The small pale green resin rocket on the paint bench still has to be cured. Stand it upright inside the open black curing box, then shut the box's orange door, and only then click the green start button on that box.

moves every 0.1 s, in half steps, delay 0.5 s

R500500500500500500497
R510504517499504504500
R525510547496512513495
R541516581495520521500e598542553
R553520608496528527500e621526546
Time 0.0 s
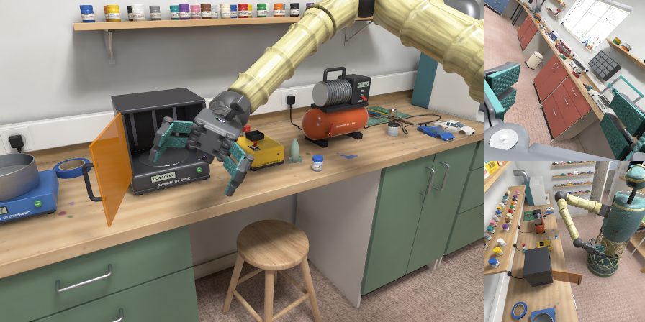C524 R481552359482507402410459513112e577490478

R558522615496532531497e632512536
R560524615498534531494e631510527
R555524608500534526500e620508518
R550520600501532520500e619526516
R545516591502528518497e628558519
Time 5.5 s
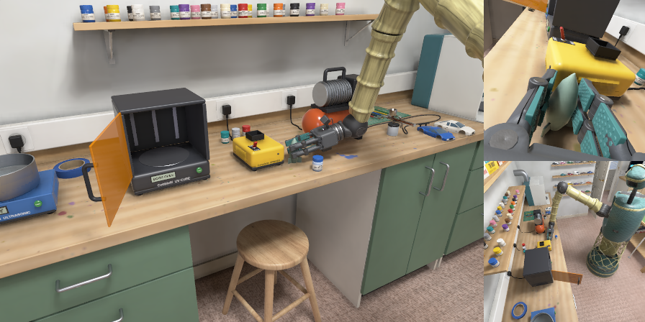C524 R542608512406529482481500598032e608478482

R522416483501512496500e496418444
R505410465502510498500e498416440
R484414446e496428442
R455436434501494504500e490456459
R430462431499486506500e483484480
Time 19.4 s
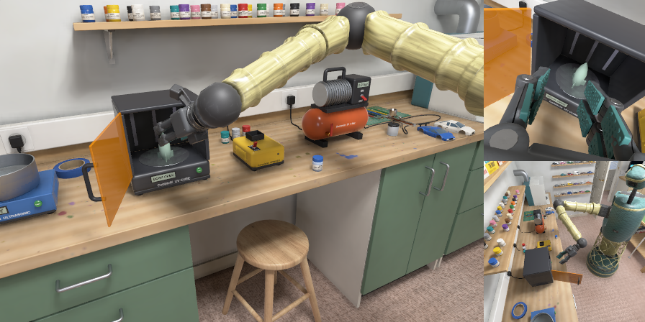C524 R451564444445553564576500565034e572505482

R425462440478526489500
R420476432481528491500
R420494430485530494500
R422510430487530496500
R427534435490526497500
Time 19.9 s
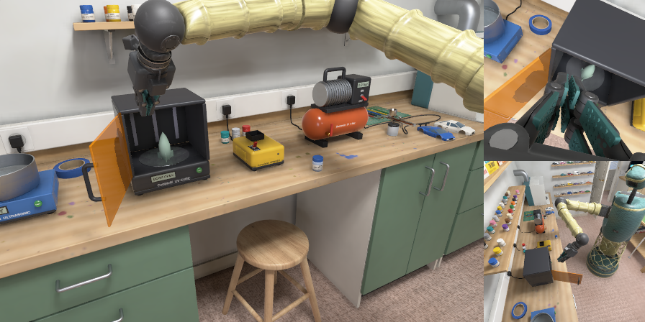C524 R437545435466577554585500553001e555496468

R438556446492520499500
R463584469494512501500e455552468
R490596489
R520584501
R541554503
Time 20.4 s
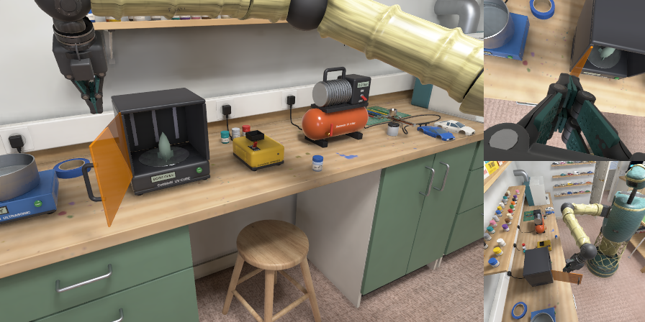C524 R416543417487587547596499528000e529497443

R553524501
R559506502502496500500
R575498506502494500500
R594496511502494500500
R602496522502492500500e570496571
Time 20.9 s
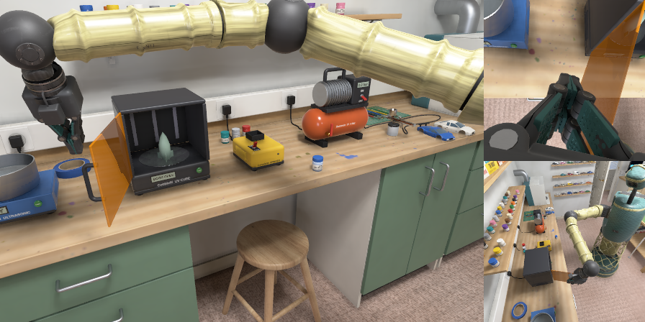C524 R412564411491589545598500520000e525507443

R602498535504490499500
R596500551504490499500
R590500564504490499500
R577498578504490499500
R565498588504490499500
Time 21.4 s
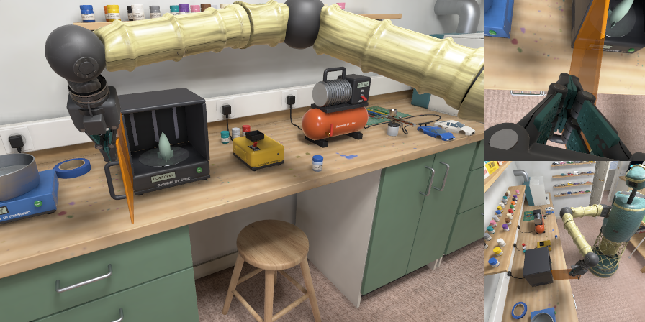C524 R432565413487588546597501525000e539505459

R549498596504490499500e588516555
R536500600504492499500e579524548
R519500596504492499500
R508500588504492499500
R500498571502494502500
